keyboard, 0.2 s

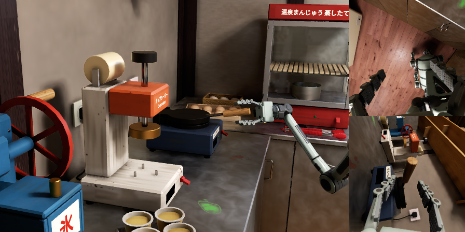R 263 409 1544, -84 -11 -52, -8 -94 33, 62. L 440 248 744, 0 100 0, -34 0 94, 116. Camera 563, 0 27 96, 100 -2 0

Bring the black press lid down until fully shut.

R> d30 r3 w18
